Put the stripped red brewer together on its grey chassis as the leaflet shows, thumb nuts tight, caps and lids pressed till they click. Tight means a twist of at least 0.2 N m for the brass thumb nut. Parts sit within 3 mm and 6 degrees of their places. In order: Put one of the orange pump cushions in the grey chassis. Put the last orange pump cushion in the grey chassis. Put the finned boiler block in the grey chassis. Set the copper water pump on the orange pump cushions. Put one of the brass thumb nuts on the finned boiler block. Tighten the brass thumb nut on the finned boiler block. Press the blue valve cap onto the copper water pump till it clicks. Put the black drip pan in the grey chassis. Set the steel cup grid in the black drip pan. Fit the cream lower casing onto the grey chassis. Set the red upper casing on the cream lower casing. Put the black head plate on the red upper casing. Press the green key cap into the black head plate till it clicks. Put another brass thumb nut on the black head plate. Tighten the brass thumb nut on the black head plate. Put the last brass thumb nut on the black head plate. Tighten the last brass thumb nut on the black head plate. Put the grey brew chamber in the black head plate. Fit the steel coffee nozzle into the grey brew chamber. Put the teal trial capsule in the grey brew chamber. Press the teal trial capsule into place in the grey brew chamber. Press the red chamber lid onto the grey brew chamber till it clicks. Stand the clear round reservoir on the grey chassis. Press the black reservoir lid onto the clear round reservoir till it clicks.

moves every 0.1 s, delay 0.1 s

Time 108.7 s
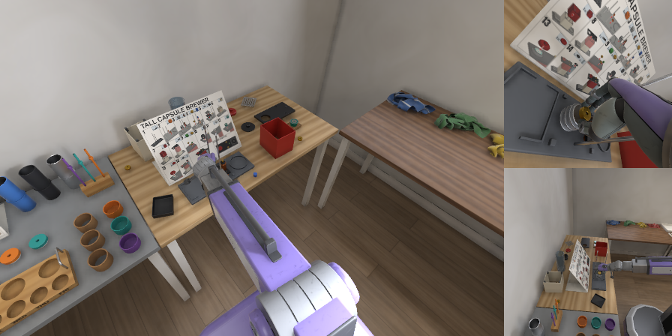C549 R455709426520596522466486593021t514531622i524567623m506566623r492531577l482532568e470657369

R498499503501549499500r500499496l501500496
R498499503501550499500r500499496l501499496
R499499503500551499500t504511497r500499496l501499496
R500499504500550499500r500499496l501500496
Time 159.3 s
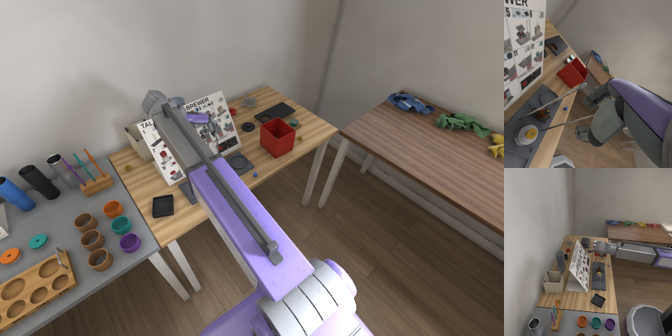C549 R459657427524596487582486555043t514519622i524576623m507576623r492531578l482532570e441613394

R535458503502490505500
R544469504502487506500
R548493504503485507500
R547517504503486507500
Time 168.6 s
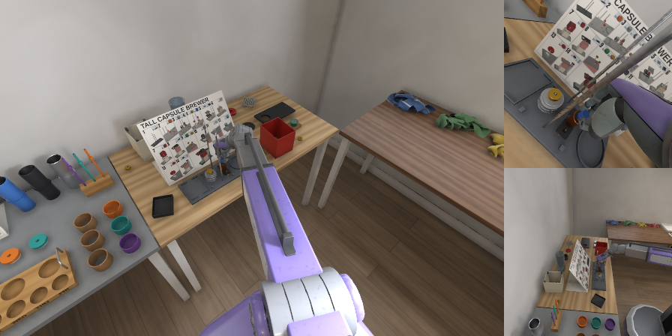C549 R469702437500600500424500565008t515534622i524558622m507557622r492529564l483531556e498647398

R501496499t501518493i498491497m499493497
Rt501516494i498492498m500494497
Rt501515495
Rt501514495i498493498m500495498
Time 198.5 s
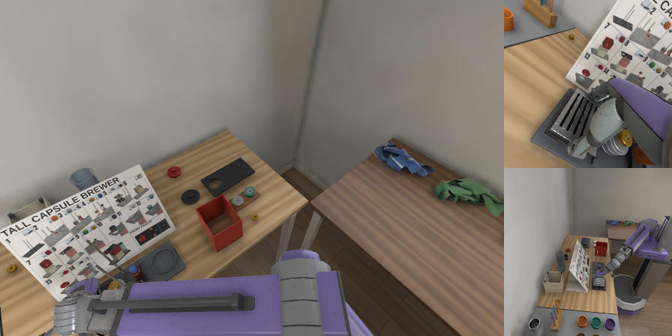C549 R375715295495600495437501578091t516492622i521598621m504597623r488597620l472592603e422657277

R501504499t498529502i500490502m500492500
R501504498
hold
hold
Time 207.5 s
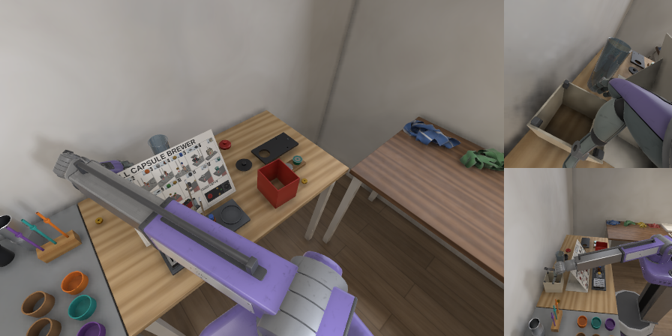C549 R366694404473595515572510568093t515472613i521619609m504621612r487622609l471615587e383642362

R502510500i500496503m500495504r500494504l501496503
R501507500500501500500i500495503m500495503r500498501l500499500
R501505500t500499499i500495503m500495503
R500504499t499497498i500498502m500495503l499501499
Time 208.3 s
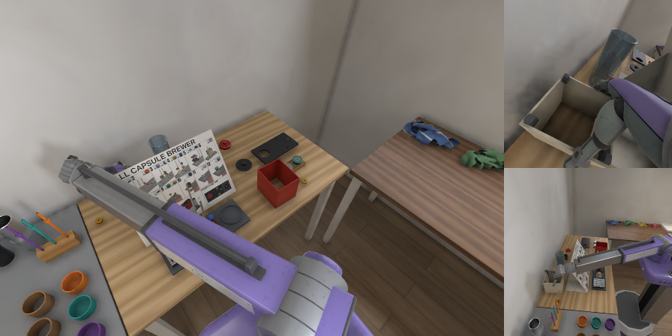C549 R366699404473595515573510568093t514472614i521614612m504610621r488618612l471617586e382646362

Rt502526510i500486506m500494501r500497501l500498502
Rt502536511i499482506m500489501r500495502l500498503
Rr500495503
R501500500500500500500t500533508i499482505m500488502r500498501l501498502
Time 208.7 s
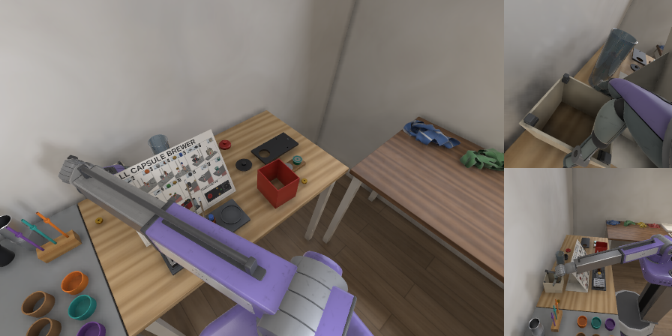C549 R366699404473595515573510568093t515478617i521611614m504609620r488616613l471616587e383646362

Rr500497501l501497503
Rr500496502l501496504
hold
Rt498531507m500487502r500498501
hold
Rt497530507i500483505r500497502l501496504
R501500500
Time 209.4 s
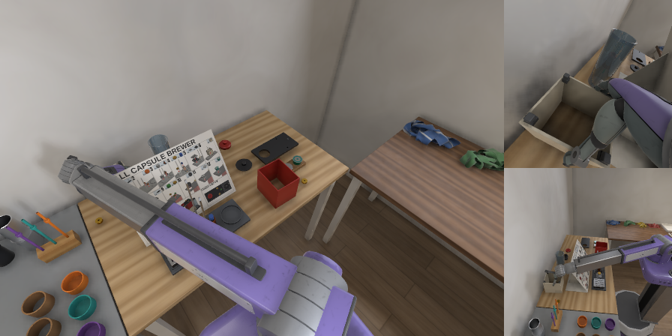C549 R366699404474595515573509568093t516479617i521610614m504608621r488616613l471615588e382646362

hold
R501499500t496530508r500495502
R501491500
R501480499500499501500
R502466496500497501500t496531508i500484505r501498501l501496504
R502456493500494501500
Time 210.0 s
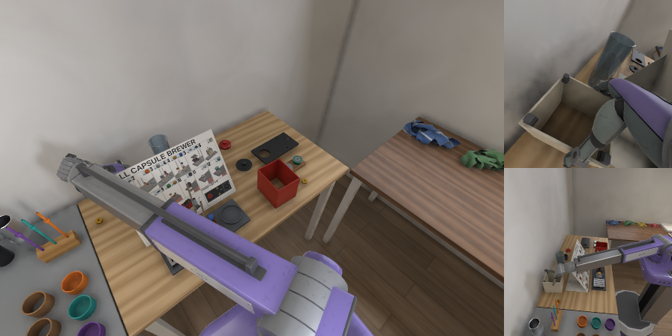C549 R366694404474595515572509569093t515478617i521610615m504608621r487614614l471614588e384640361

R502448491500492501500
R502444491500491500500
R502444490500491500500
R502443490500491500500t496530507r500497501
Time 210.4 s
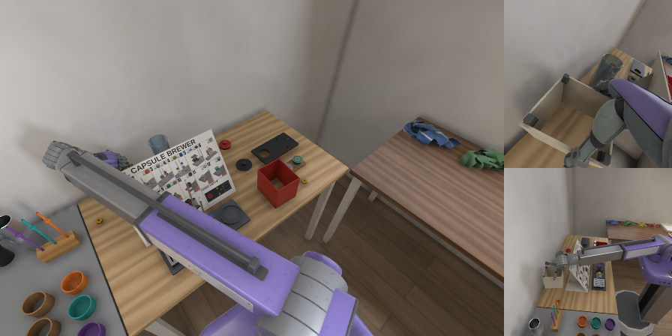C549 R366676400472595512565510575093t514478617i521610615m504608621r488615613l471614589e387626358

R502444490500491500500
R502444491500491500500
R502445490500491501500
R502443489500490501500r500499501l501495504
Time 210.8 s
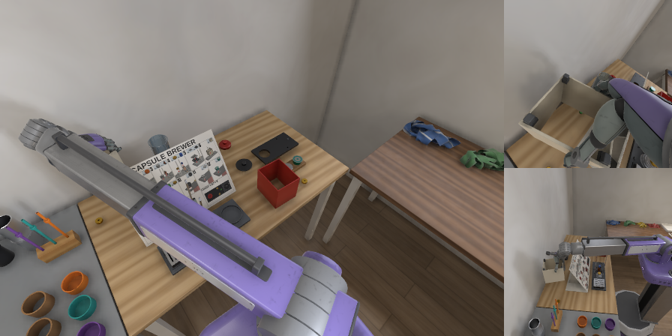C549 R366649396471595507553510584093t515478617i521610615m504608621r488614613l471614589e392600353

R502445488500489500500
R502448485500486500500
R502460482500484501500t495529507i500484505m501488502r500496502l501497503
R503471480501482501500
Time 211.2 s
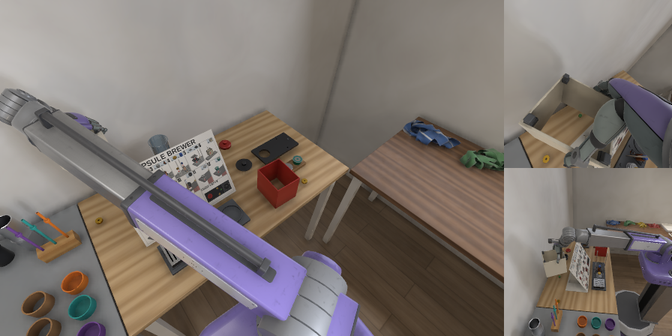C549 R366627390470595502536510593093t515478617i521610615m504608621r488616613l472613589e397583349

R503481479501481500500
R503486479500480500500t495528507l501495504
R503487479500480500500
R503488479500481501500
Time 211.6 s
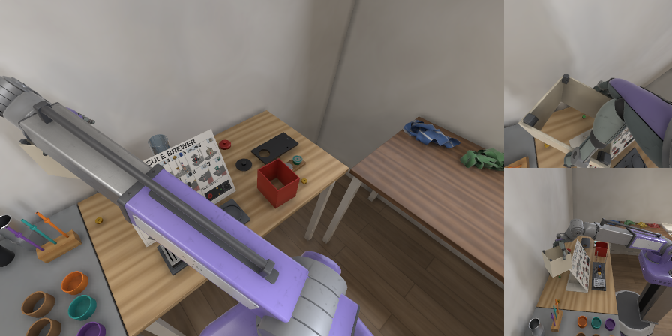C549 R367620381471595494508509599093t514478617i521610615m504608621r488615613l472614589e405578343

R502489479499481501500
R502489480499481500500t494528507m501487502l501497503
R503489481500483500500
R503491484500486501500
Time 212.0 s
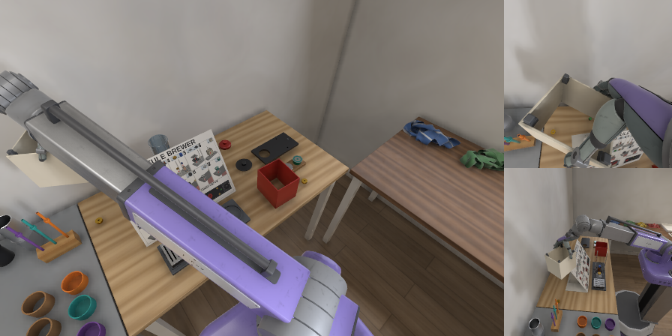C549 R367616371474595485480510598093t514478617i521610615m504608621r488615613l472614589e411575340

R502494491500491501500i500485505m500487502l501495504
hold
hold
hold
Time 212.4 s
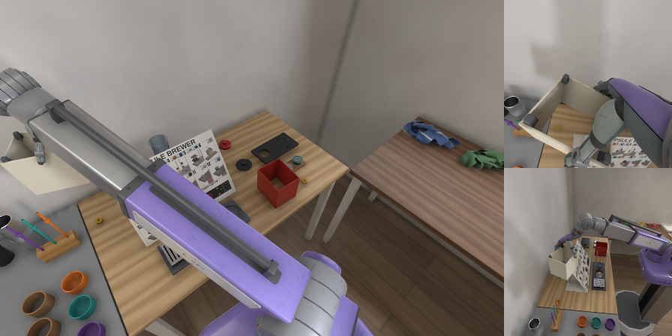C549 R367615368475595483470509595093t514478617i521611615m504608621r488615613l472614589e412574340

hold
Rt495527507i500484504l500497503
hold
hold
Ri500486504r501496502l501495505
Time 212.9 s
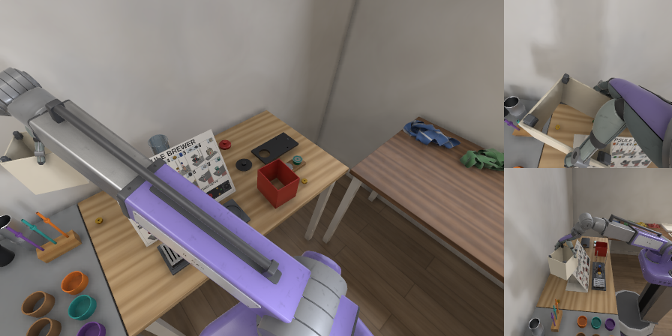C549 R367615368475595483470509595093t514478617i521609615m504608621r488615613l471614589e412574340

hold
hold
B499498500
B495492500
R503498500 B490483500
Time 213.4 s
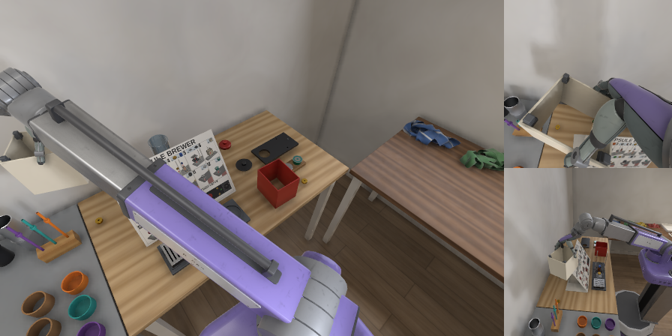C549 R367615368475595483470509595093t514478617i521609615m504608621r488615614l471614589e413574340

B486473500
B481465500
B476457500
B473452501
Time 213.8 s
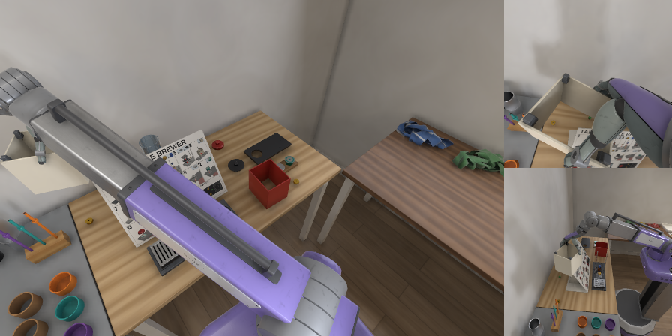C549 R368615368475595483470509595093t514478617i521609615m504608621r488615614l471614589e414574340

Rt495526506m500486502r500496502l501495504 B470445501
B469442500
R502498500 B467440500
B467440500
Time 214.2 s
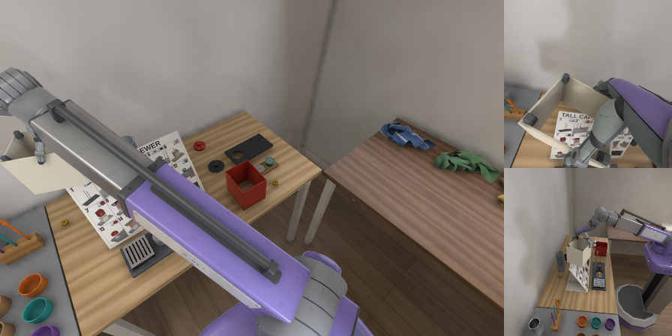C549 R368615368475595483470509595093t515479617i521610615m504608621r488615614l471613590e416574340

B467440501
Rt493525506r501495502l501496503 B469443501
B470446500
B474452500
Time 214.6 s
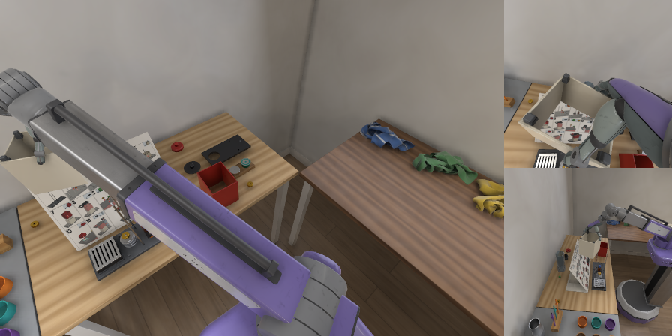C549 R367615368475595483470509595093t515479617i521610615m504608621r488615614l472613590e412574340

B477458500
Rt492525506m501485502r500497502l500497503 B481466500
B486474500
B491483500
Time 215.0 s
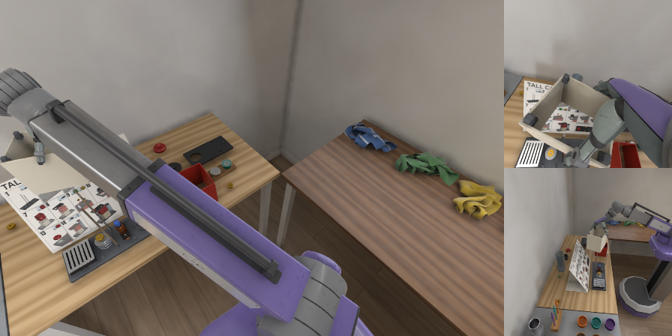C549 R367615368475595483470509595093t514479617i521610615m504608621r488615614l472613589e411574339

Rt493524506r501493503l501495504
hold
hold
hold
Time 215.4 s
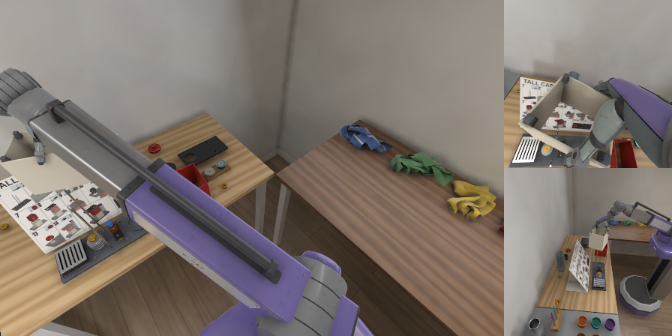C549 R367615368475595483470509595093t514478617i521609615m505607621r488615614l471613589e412574340

hold
Ri501486504r500495502l501497503
hold
hold
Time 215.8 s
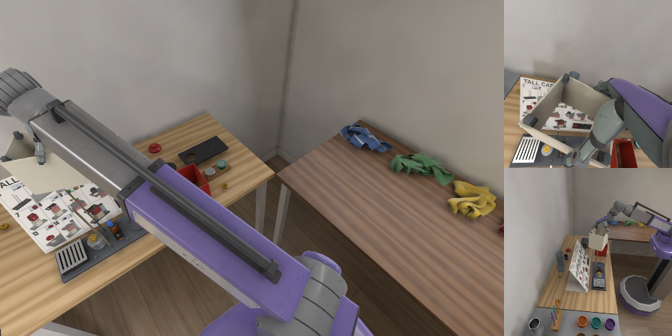C549 R367615368475595483470509595093t514478617i522609615m505608621r488614614l472614589e412574340

R502497493500494500500t494524506r500496502l501494505
R502498487500488500500
R501500483500485501500
R501501481500484501500
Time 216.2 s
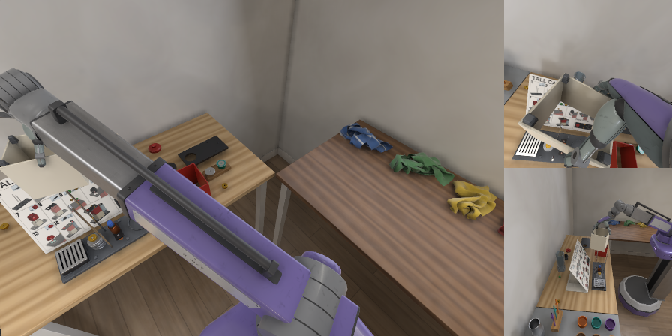C549 R367615365477595480459509591093t514478617i522609615m505607621r488615614l472613589e414574339

R501501481500484500500
R501502483500485500500
R501506489499490500500
R502509494499494501500
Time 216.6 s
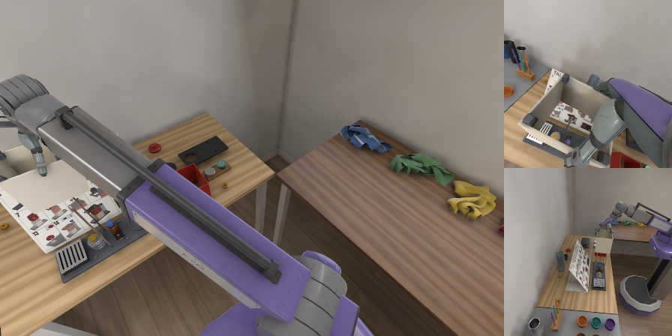C549 R367617357483595475439509579093t514478617i522609615m505607621r488615614l472613589e416576337

R502506497
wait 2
Rt495523506i500487504m500484502l500496504
R502499500
R502502500501501498500
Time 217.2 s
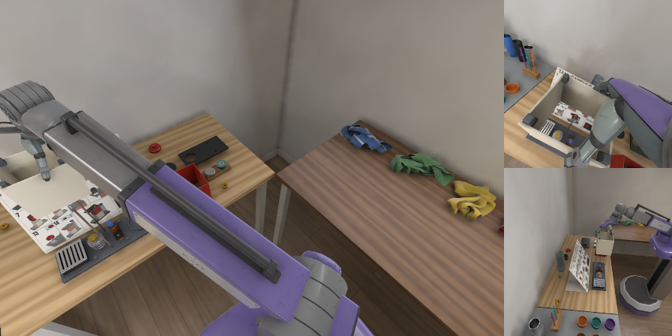C549 R367619356483595475437509577093t514478617i522609615m505607621r488615614l471614589e417578337

R502506500502501497500
R501510499
R501514500
R502519500
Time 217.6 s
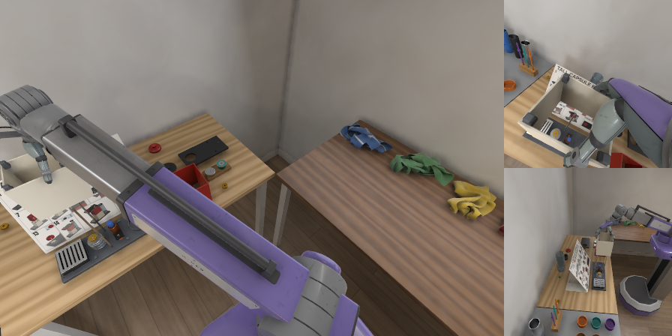C549 R367622356485596477438510578093t515478617i521609615m505607621r488614614l471613590e416580336

R502525500
R502530500
R502534500
R502537500
